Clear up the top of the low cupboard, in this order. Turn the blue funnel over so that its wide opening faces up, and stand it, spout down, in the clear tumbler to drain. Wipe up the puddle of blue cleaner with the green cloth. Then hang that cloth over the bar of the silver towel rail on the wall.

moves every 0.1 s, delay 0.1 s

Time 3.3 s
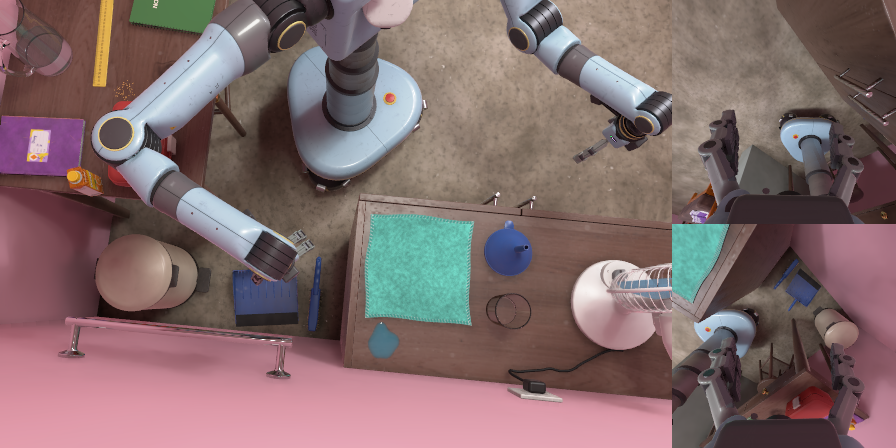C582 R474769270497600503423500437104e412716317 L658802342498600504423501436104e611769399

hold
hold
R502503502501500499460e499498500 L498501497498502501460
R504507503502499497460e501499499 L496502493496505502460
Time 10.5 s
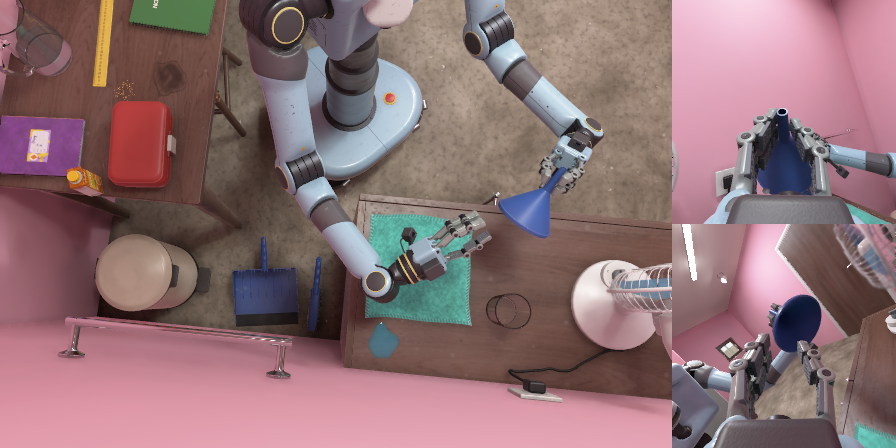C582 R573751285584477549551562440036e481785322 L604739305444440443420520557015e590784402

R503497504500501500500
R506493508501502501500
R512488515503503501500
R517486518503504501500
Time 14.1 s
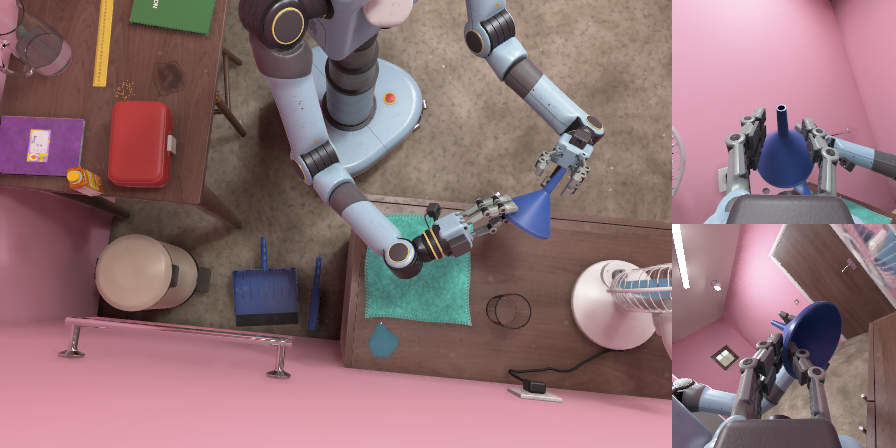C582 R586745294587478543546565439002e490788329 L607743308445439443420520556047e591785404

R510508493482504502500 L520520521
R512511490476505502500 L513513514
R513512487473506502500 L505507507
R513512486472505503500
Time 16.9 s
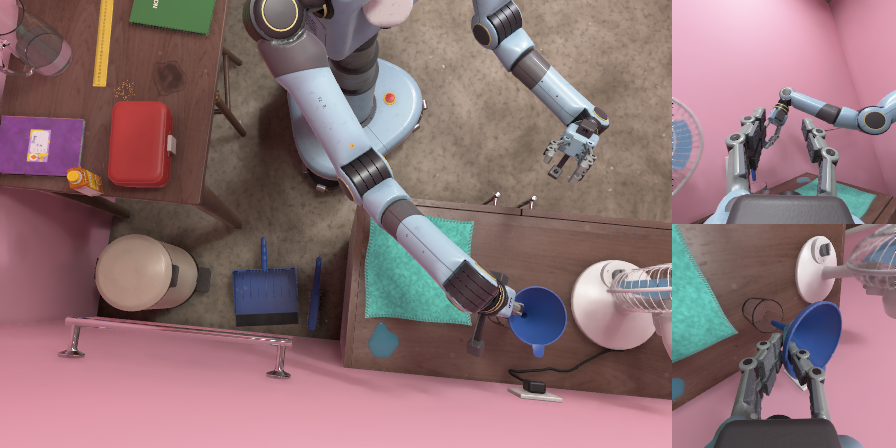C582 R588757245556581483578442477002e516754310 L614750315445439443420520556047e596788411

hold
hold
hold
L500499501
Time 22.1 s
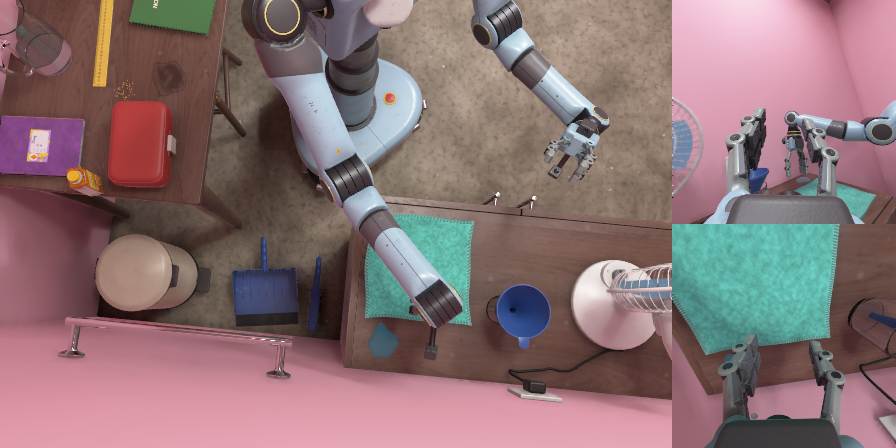C582 R555794245511599497599489490064e507763311 L614750315445439443420520556047e597788411

R490525504502497509500
R494512503501499505500
hold
R499500500500500501500
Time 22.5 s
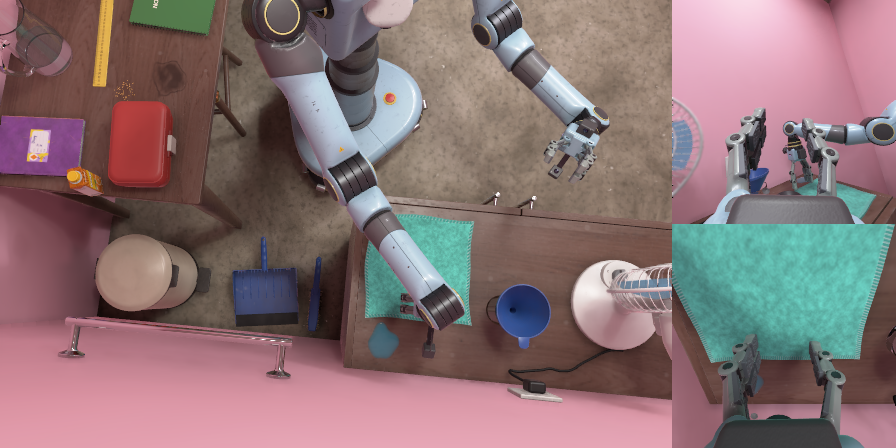C582 R552803247500600501600500493064e509763312 L614750315445439443420520556047e597788411

hold
hold
R500501501
R500506502
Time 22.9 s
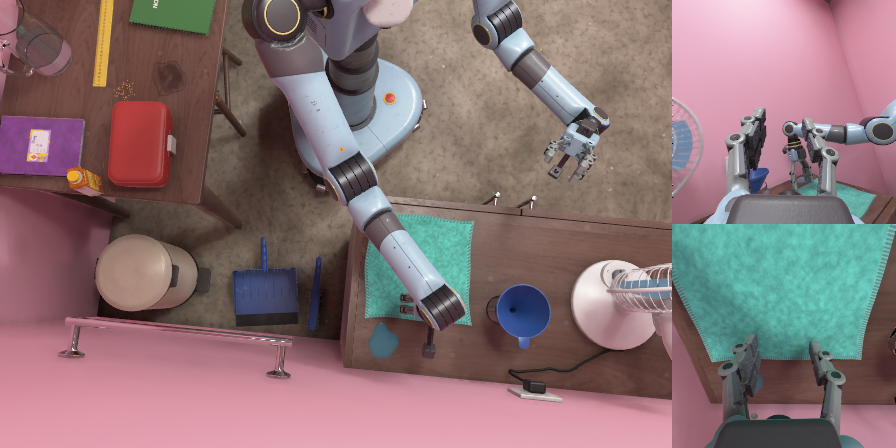C582 R552803246499600501600501493064e509763312 L614750315445439443420520556047e597788411

R500511503499500500500
R500513503
R500511503499501499500
R499510502
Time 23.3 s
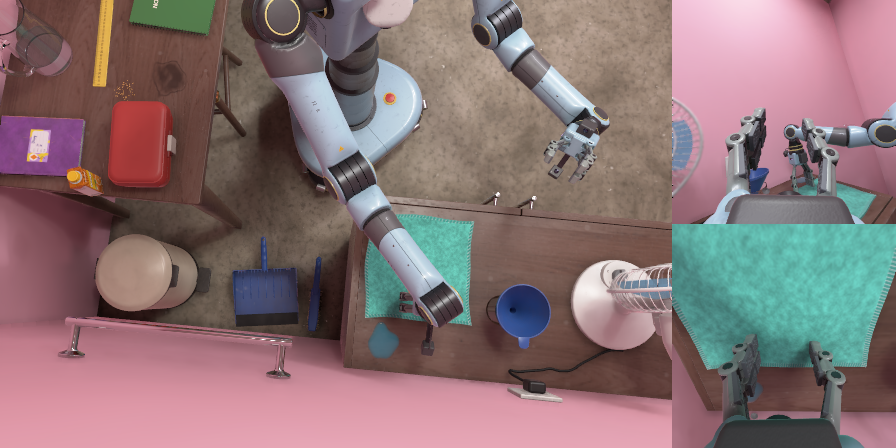C582 R552807247499600500600501493064e509765313 L614750315445439443420520556047e597788411

R499508501
R500506500
hold
hold
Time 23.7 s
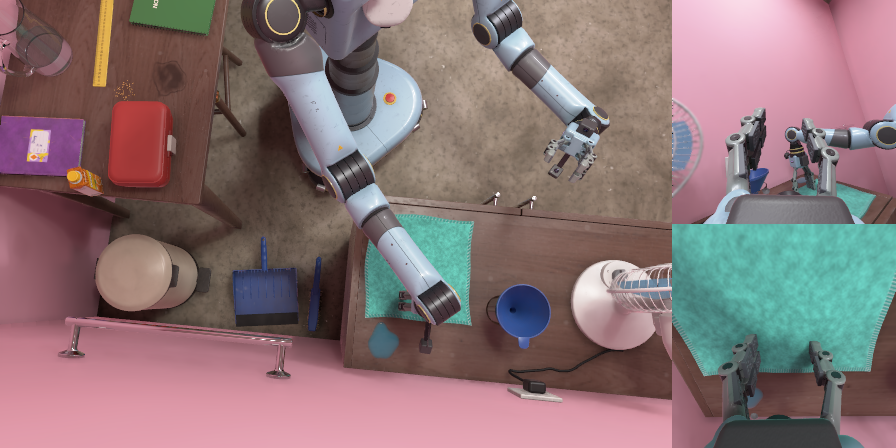C582 R552809248500600499600500492064e508766314 L614750316445439443420520556047e597788411

R499504501
R499503501
hold
hold
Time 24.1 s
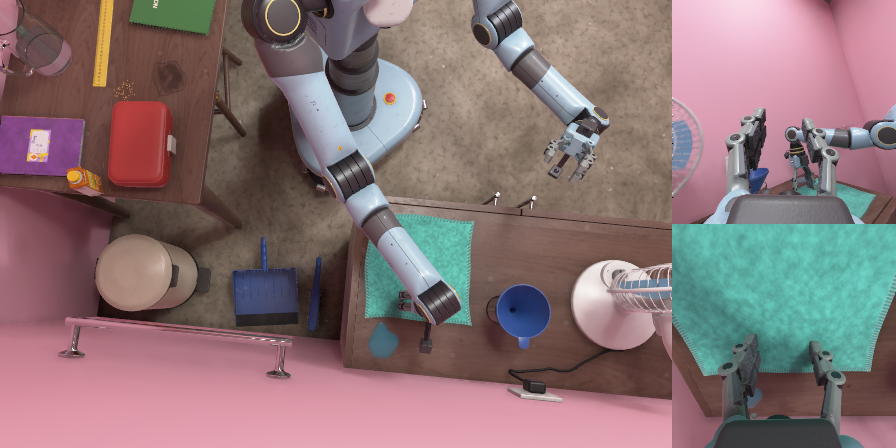C582 R552809248500600499600500492064e508767314 L614750315445439443420520556047e597788411

hold
hold
R500503500500500500490
R500503500500500500490
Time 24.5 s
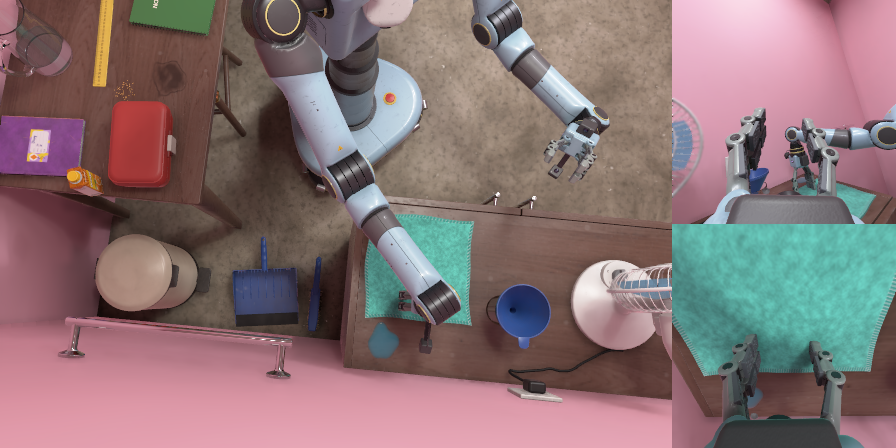C582 R552809248500600499600500492064e508767314 L614750315445439443420520556047e597788411

R500503501501500500490
R499503501501500500490
R499503501501500500490
R499503501500500500490
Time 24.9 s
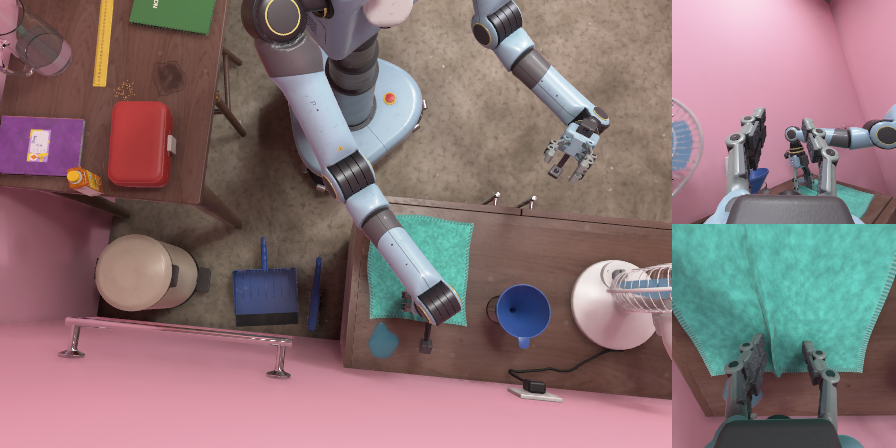C582 R552809248500600500600500492044e508766314 L614750315445439443420520556047e597788411

R500503501500499500490
R500504501500499500490
R500503500500500500490
R500503500500500500490
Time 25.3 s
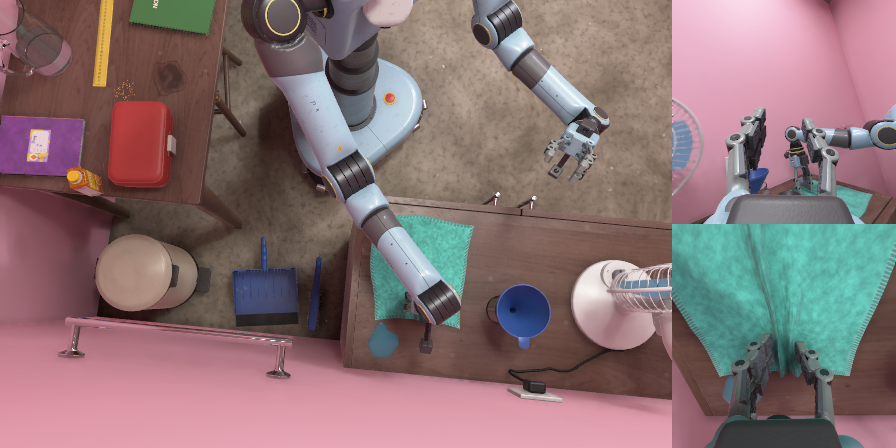C582 R552809248500600499600500493026e508767314 L614750315445439443420520556047e597788411

R500503500501500500490
R499503501501500500490
R499503501500500500492
R499503501500500500495
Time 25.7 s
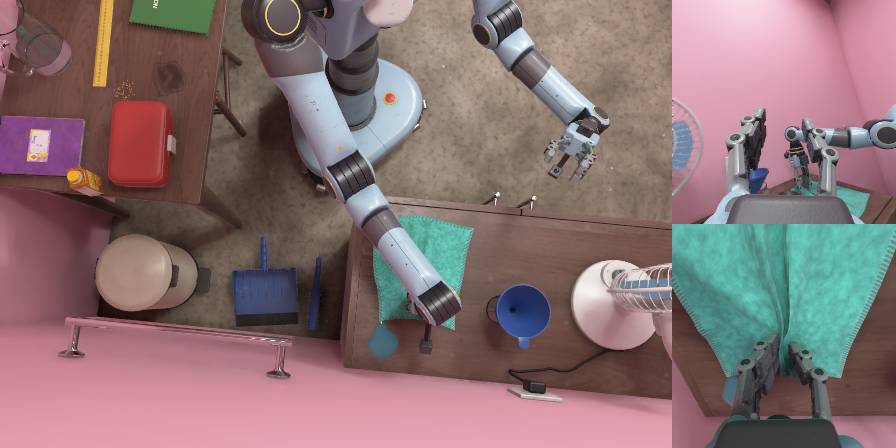C582 R552809248500600500600499492009e508766314 L614750315445439443420520556047e597788411

hold
hold
hold
R499503500
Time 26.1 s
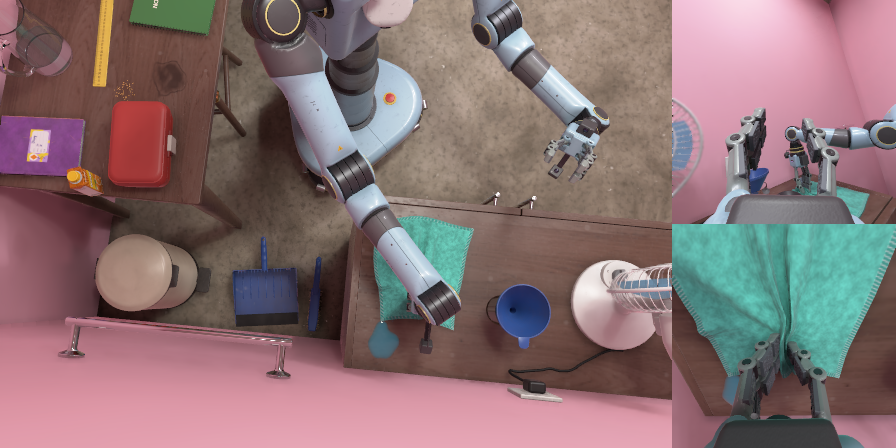C582 R552809248501600500600499492007e508766314 L614750315445439443420520556047e597788411

hold
hold
hold
hold
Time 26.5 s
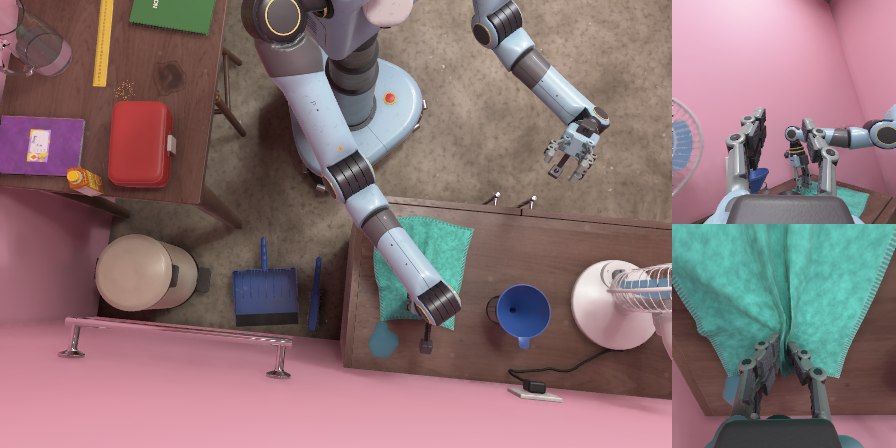C582 R552809248501600500600499492007e508766314 L614750315445439443420520556047e597788411

hold
hold
hold
hold
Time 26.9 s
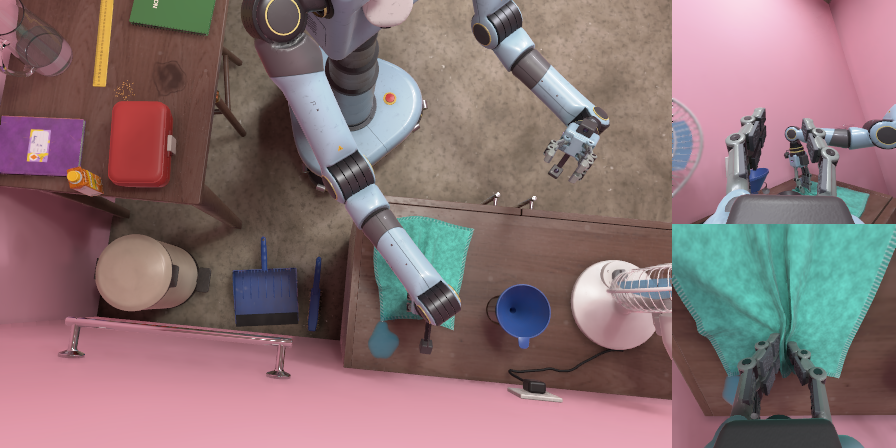C582 R552809248501600500600499492007e508766314 L614750315445439443420520556047e597788411

hold
hold
hold
hold
